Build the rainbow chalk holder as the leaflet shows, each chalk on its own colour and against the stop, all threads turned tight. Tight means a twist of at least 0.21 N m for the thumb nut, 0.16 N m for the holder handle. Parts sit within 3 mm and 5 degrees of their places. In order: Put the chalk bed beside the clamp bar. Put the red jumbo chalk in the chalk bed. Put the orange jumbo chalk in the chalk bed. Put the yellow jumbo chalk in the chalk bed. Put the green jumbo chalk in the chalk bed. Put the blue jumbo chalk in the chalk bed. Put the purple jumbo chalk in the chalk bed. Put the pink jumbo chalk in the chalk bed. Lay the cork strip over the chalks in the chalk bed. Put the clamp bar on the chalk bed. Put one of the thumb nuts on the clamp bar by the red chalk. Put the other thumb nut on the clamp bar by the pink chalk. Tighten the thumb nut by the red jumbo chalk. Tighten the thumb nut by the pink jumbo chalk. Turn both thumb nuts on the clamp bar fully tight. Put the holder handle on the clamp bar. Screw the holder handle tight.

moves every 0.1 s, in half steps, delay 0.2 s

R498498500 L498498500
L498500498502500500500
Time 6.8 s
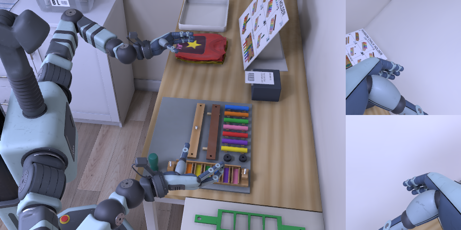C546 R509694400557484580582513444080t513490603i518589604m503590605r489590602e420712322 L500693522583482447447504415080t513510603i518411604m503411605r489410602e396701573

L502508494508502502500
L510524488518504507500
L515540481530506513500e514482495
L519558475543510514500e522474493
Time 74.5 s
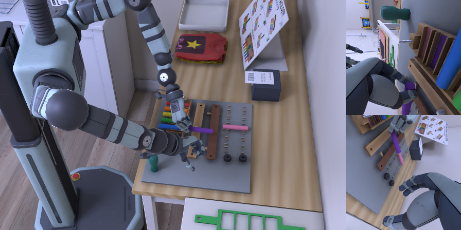C546 R506745438548585477543500590051t513508605i520571605m505571605r492534556e433650401 L497765492558581489518500598005t513473604i513449605m505462553r492465547e460664552

L395496518500504498500
L426508513
L462520507
L486518505
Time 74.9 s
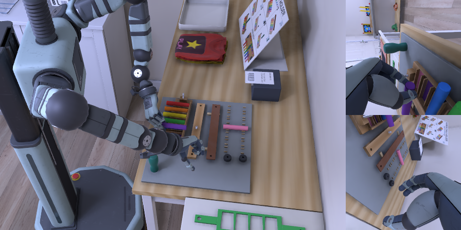C546 R506745438548585477543500590051t513508605i520571605m505571605r492534556e434650401 L474765496559580487521500598005t513473604i513449605m505462553r492465547e460662554

hold
hold
hold
L502514500
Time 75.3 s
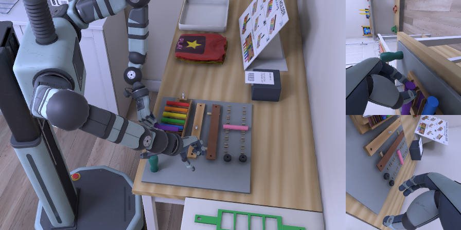C546 R507745438548585477543500590051t513508605i520571605m505571605r492534556e434650401 L472768497559580487521500598005t513473604i513449605m505462553r492465547e461665554

L508528498
L512530498
L514524499t502479492i503519492r500499500
L506514500t501493498i501507498
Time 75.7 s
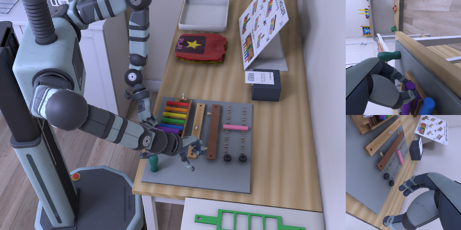C546 R506745438548585477543500590051t513508605i520571605m505571605r492534556e434650401 L473772496559580487521500598005t513473604i513449605m505462553r492465547e463670553

Lt500501500i501500500r500501500
L498498502i501500500r500501500
Li500499500
Lt500500499
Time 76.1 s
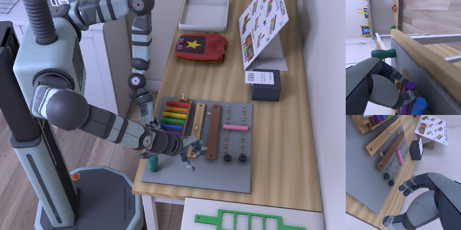C546 R506745438548585477543500590051t513508605i520571605m505571605r492534556e434650401 L475774496559580487521500598007t513475605i513447605m505462553r492465547e464672553

Lt500502500i499499500
Lt500502500
Li500499499
hold
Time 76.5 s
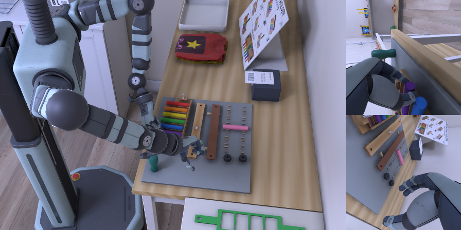C546 R506745438548585477543500590051t513508605i520571605m505571605r492534556e434650401 L475774496559580487521500598009t513476604i513446605m505462553r492465547e463672553

Li500501500
hold
Li500501500
L500496502t500503500i500499500
L504482506t500504500
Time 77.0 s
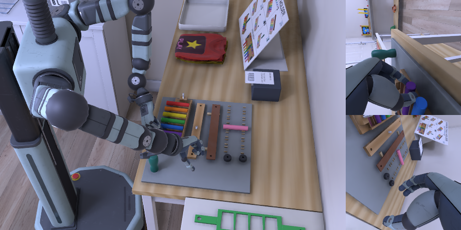C546 R506745438548585477543500590051t513508605i520571605m505571605r492534556e434650401 L475774496559580487521500598009t513476604i513446605m505462553r492465547e463672553

L514468509500498502500
L549470514t500504500
L581482515500498502500m500500501
L599488514500496502500t500500501i500499500m500501504r500501504
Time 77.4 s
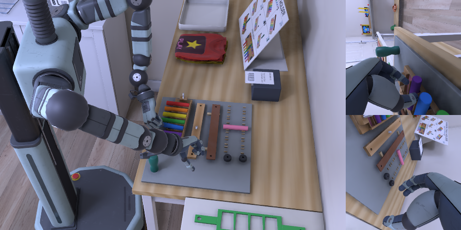C546 R506745438548585477543500590051t513508605i520571605m505571605r492534556e434650401 L480769497558580488520500598013t513479604i513445605m505462553r492465547e462666554

L601492514i500498500m500501506
L599494512500498502500t500498500m500500503r500501505
L597496512500496502500m500502504r500500505
L597500514m500501503
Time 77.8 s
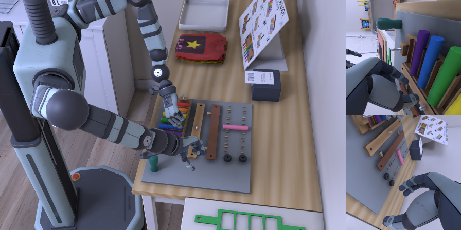C546 R507745438548585477543500590051t513508605i520571605m505571605r492534556e434650401 L502768500557581489518500598013t513479605i513443605m505463557r492466551e462667556

L597504514500498502500m500501503
L597508512500496502500
L593510513m500499501
L570516507m500499501
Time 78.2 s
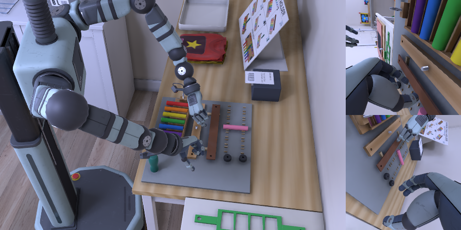C546 R506745438548585477543500590051t513508605i520571605m505571605r492534556e433650401 L524769503556583491515500599012t513478604i513443605m505465561r492466555e465676557

L544522502m500499501
L520516501m500499501
hold
L498496502500498500500
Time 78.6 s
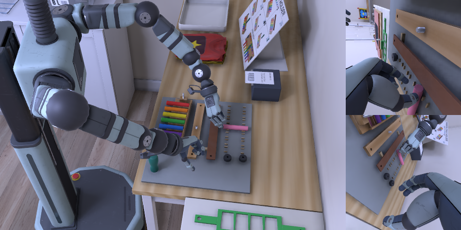C546 R507745438548585477543500590051t513508605i520571605m505571605r492534556e433650401 L535773504556583491515500599012t513478604i513443605m505464562r492466555e467687556

hold
hold
L502508500
L508518498500498500500
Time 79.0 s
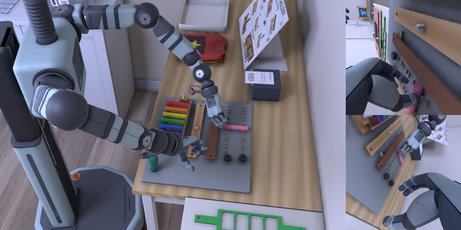C546 R506745438548585477543500590051t513508605i520571605m505571605r492534556e433650401 L535773504556583492514500599012t513478604i513443605m505463562r492466555e467687556

L508520498
L506516500
L502508502
hold
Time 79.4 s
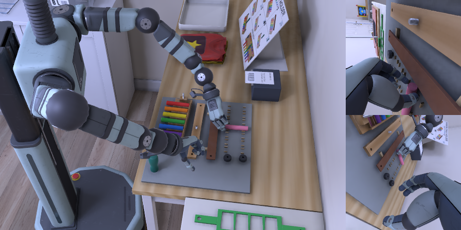C546 R507745438548585477543500590051t513508605i520571605m505571605r492534556e433650401 L537777503556583493513500599012t513478604i513443605m505463562r492466555e467693555

hold
Lt500497500i500502500
Lt500496500i500504500
hold
Lt500496500i500504500
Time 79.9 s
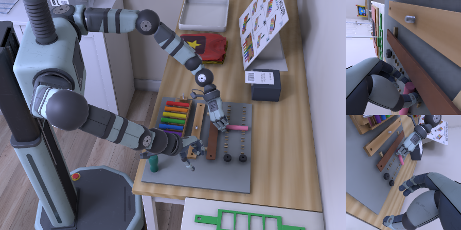C546 R506745438548585477543500590051t513508605i520571605m505571605r492534556e433650401 L537777503556583493513500599010t513477604i513445605m505463562r492466555e467693555

Lt500496500i500504500
Lt500496499i500504499
Lt501486495i502514495m500500498r500500498
Lt502476490i504522490m500500497
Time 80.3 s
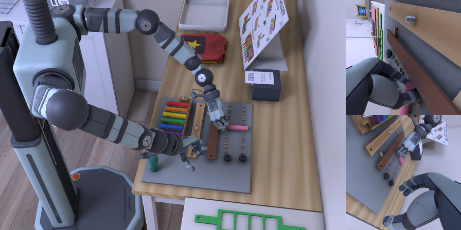C546 R506745438548585477543500590051t513508605i520571605m505571605r492534556e433650401 L537777503556583493513500599007t513475605i513447605m505463562r492466555e467693555

Lt503474489i505524488r500500498
Lt502474489i504525488m500500497r500500498
Lr500500498
Lm500500497r500500498
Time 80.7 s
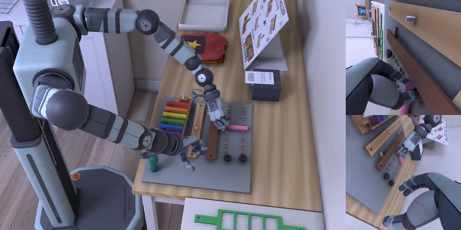C546 R506745438548585477543500590051t513508605i520571605m505571605r492534556e433650401 L537777503556583493513500599004t513473604i513449605m506463559r492466553e467693555

Lr500500498
L498484500
L496458500t503474488i503524488m500500498r500500498
L476440497498500498500e496436512
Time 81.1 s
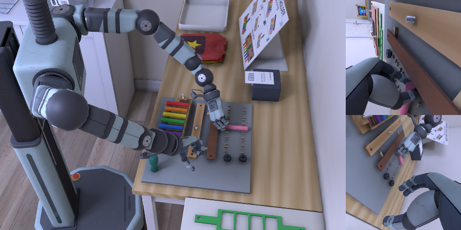C546 R506745438548585477543500590051t513508605i520571605m505571605r492534556e433650401 L537776503556583493513500599004t513473604i515449605m506463556r492466550e467692555

L442442492498502498500
L415456487i504525488m500499498r500499498
L403472482500502498500
L397486480500504498500
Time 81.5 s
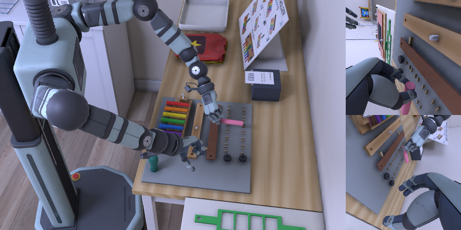C546 R506745438548585477543500590051t513508605i520571605m505571605r492534556e433650401 L527765501556582491514501599004t513473604i514449605m506463554r492466548e465675556

L395492480500504498500
L397494482500504498500t504475489r500499500e486464493
L397496482
L395498482500504498500
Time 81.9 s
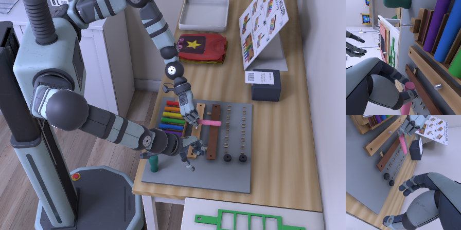C546 R506745438548585477543500590051t513508605i520571605m505571605r492534556e433650401 L505763496558581490516501599005t513473604i513449605m506462553r492465547e461664554

L395502480
L397504480500504498500
L397506482500504498500e499504482
L417512483e510522500
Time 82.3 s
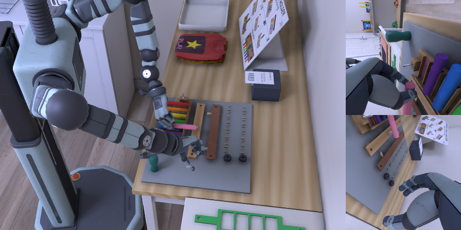C546 R506745438548585477543500590051t513508605i520571605m505571605r492534556e433650401 L482763492559580489519500598005t514473604i513449605m506462553r492464547e458660550

L451524486500502500500e518538505
L480524491e514534499
L494512496498502500500e506516496
Le502504498
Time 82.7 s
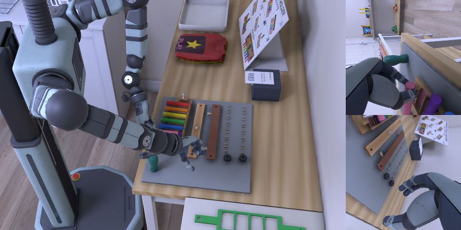C546 R506745438548585477543500590051t513508605i520571605m505571605r492534556e434650401 L471768489559580488520500598005t514473604i513449605m506462553r492464547e461666549

hold
hold
L504514504500502500500
L508528502500504498500
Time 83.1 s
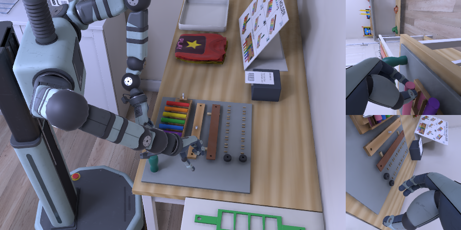C546 R506745438548585477543500590051t513508605i520571605m505571605r492534556e434650401 L470768488559580487521501598005t514473604i513449605m506462553r492464547e461666549

L510530500500506498500t501475489
L510524500t501480493i504520492
L506512502500502500500t500493498i501507498
Lt501500500i500499500
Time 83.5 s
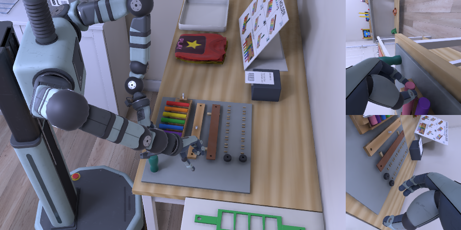C546 R507745438548585477543500590051t513508605i520571605m505571605r492534556e434650401 L473774488559579485524501597005t513473604i513449605m506462553r492464547e463672549

L498498502t501500500
Lt500501500
Li500500499
Lt500501500i500499500
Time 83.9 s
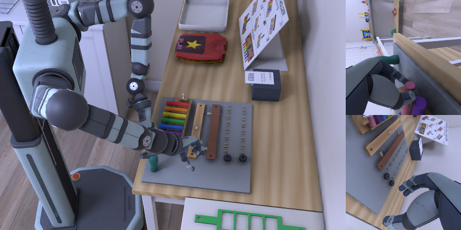C546 R506745438548585477543500590051t513508605i520571605m505571605r492534556e434650401 L473774488559579485524500597008t514475604i513446605m506462553r492464547e463673549

Li500499500
Lt500501499
hold
hold
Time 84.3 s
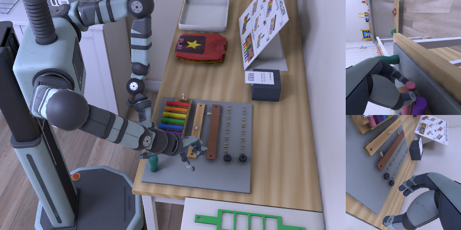C546 R506745438548585477543500590051t513508605i520571605m505571605r492534556e434650401 L473774488559579485524500597009t514475604i513445605m506462553r492464547e463673549

L486478505
L476458507t499500501i500502500m500501509r500502508
L480450505500500500500t499495500i501506499m500501508r500502507
L492454502t500490498i502511497m500501503r500500502
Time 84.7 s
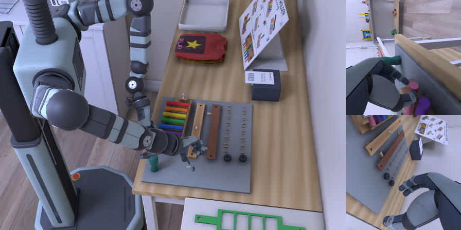C546 R507745438548585477543500590051t513508605i520571605m505571605r492534556e434650401 L471770489559579485524500597009t514476604i513446605m506463555r492465549e462668549

L498470500t499502501i499497501m500500502r500500503
Li499493501
hold
Lm499500502
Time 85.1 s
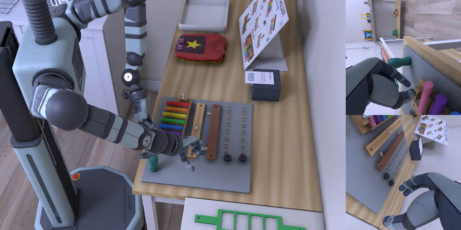C546 R506745438548585477543500590051t513508605i520571605m505571605r492534556e434650401 L470764489559580485524500597006t513474604i513447605m506463561r492466555e459661550

hold
Lt500504500i500495501m500500504
Lt500514501i500484502m499496519
Lt500525501i504474501m499476537
Lt501526499i505475498m500456536
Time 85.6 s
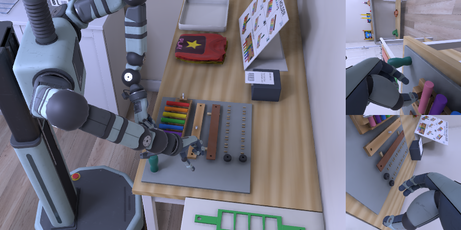C546 R506745438548585477543500590051t513508605i520571605m505571605r492534556e434650401 L470764489559580485524500597013t512479605i513442606m505464565r492466556e459661550

Lt501521497m501457522
Li504491498m501470506
Lm501485500
hold
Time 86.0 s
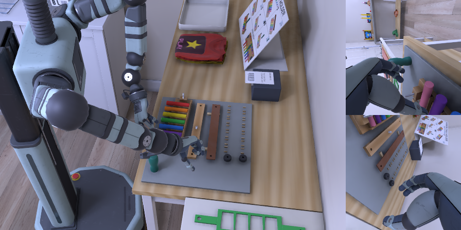C546 R506745438548585477543500590051t513508605i520571605m505571605r492534556e434650401 L470764489559580485525500597077t513507604i518414605m505421606r492466556e459661550

L500498502500498500500t500499500i500505501m500501499
L516496503498484506500t500495501i500508501m500506500
L536492503496468512500t499492501i500510501m500509500
L552488504497456516500t499490501i500510500m500510500e490482494
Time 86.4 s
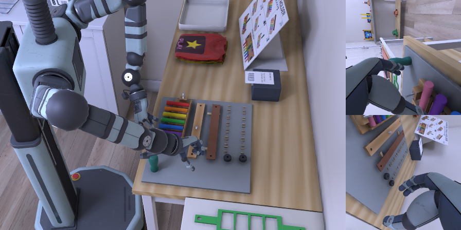C546 R506745438548585477543500590051t513508605i520571605m505571605r492534556e434650401 L470764489558580486523501597080t513509604i520414605m505413605r492466556e459661549

L562488506495448520500t500490500i500510500m500511500
L568488505493444520500t500489500i500511500m500511500
L568488507493444520500t500489500i500504500m500505500
L568490507493442520500t500495500i500504500m500505500
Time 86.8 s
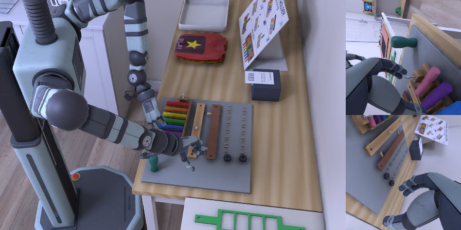C546 R506745438548585477543500590051t513508605i520571605m505571605r492534556e434650401 L482762490549587502488505599058t513497605i520427605m505426605r492466556e457657548

L568492507491442520500t500496500m500504500
L566494508489442520500m500502500r500500499
L568496507487442519500t501488499i500507499m500506499r500500498
L568500509485444517500t500499500i500501500m500501500r500500499
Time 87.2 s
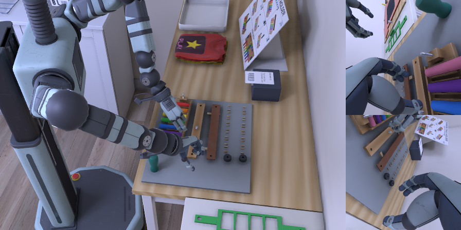C546 R506745438548585477543500590051t513508605i520571605m505571605r492534556e434650401 L497760491531594514447505585044t513490605i520433606m505432605r492466556e457659545

L568502509483444517500r500500501
L566506512483444515500r500500501
L564510510482444511500
L564518510482444509500
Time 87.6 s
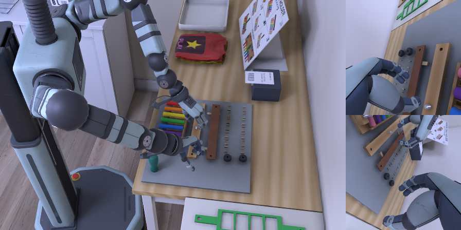C546 R506745438548585477543500590051t513508605i520571605m505571605r492534556e434650401 L512761493511599511416504554040t513487605i520434605m505434605r492466555e460666544

L558528510482448509500
L536540509488468506500
L514546503494488502500
L502530502
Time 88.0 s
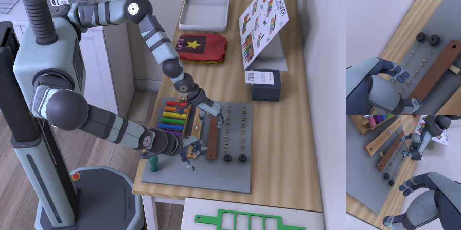C546 R506745438548585477543500590051t513508605i520571605m505571605r492534556e433650401 L525766494501600501401501517041t513488605i520434605m505434605r492466555e463678541

L496508502500500498500
L496498502
hold
L498500500
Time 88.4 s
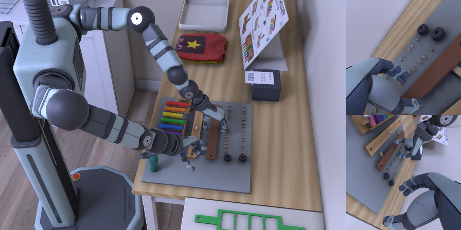C546 R506745438548585477543500590051t513508605i520571605m505571605r492534556e433650401 L526772495500600500401500514041t513488605i520434605m505434605r492466555e463681540

L496510500e504520504
L494520502e506528504
L494522502e504528506
L496516502e504524500
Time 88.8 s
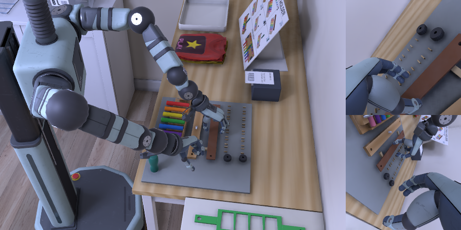C546 R506745438548585477543500590051t513508605i520571605m505571605r492534556e433650401 L526773494500600500401500514041t513488605i520434605m505434605r492466555e464684541

L496508502e502516502
Le500506500
hold
Lt500498500i500502500m500502500
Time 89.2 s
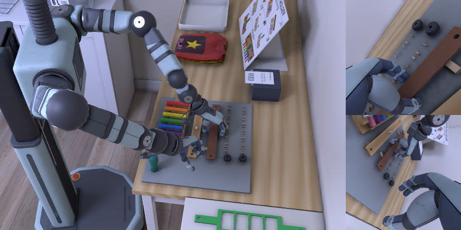C546 R506745438548585477543500590051t513508605i520571605m505571605r492534556e433650401 L526777494500600500401500514041t513488605i520434605m505434605r492466555e465687542

Lt500494500i500505500m500505500
Li500505500m500505500
Lt500495500i500506500m500505500
Lt500495500i500506500m500505500
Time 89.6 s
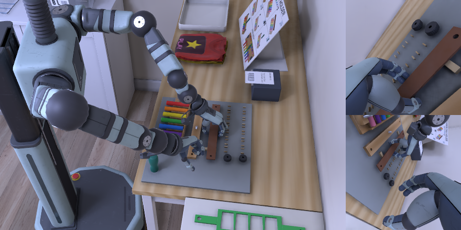C546 R506745438548585477543500590051t513508605i520571605m505571605r492534556e433650401 L526777495500600500401500514035t513485605i520437606m505437605r492466555e465687542

Lt500499500i500506500m500505500
Lt500497499i500502499m500501499
Lt501491498i500503499m500502499r500500499
L498500502t501486497i499504499m500504498r500500497
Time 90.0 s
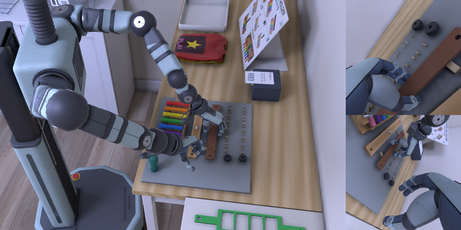C546 R506745438548585477543500590051t513508605i520571605m505571605r492534556e433650401 L526777494500600500401501514029t513484605i520442606m505441606r492466555e465687542

Lt501486497i499506498m500505498
Li499507498m499506498r500500498
Lr500500498
Lr500500498
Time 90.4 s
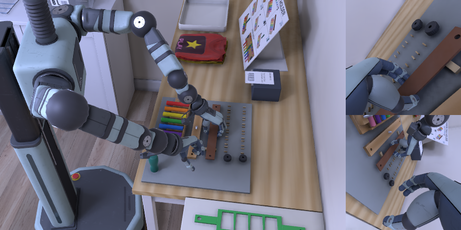C546 R506745438548585477543500590051t513508605i520571605m505571605r492534556e433650401 L526777495500600500401500514027t513481604i520442605m505441605r492466552e465687542

Lr500500498
hold
L498492502r500500498
L498468502
L492442504
L466432511500502500500r500499498
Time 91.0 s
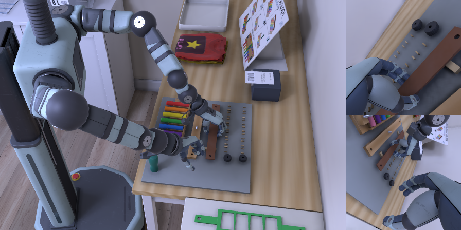C546 R506745438548585477543500590051t513508605i520571605m505571605r492534556e433650401 L526776495500600500401500514027t513481604i520442605m505441605r492466549e464685542

L439436518
L415454525500504500500
L401476530500504500500
L395486530500504500500r500499500
